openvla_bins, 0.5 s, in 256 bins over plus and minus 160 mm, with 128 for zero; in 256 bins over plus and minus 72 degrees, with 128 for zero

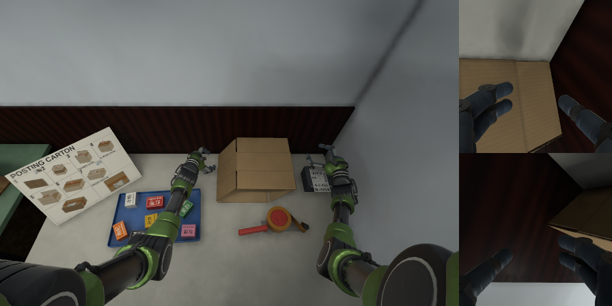R 391 -5 990, -44 -54 72, -73 68 6, 55, tips 0 -37 145, 12 35 147, -12 36 146. L -97 35 1071, 42 -1 91, -26 -96 11, 55, tips 0 37 145, 12 -35 146, -12 -35 147. Base. Head 0 55. Camera 1019, 0 -57 -82

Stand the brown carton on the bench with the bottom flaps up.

98 156 156 130 154 73 112 128 128 128 128 128 128 128 128 128 124 140 123 149 131 153 111 128 128 128 128 128 128 128 128 128 128 128 128 128 128
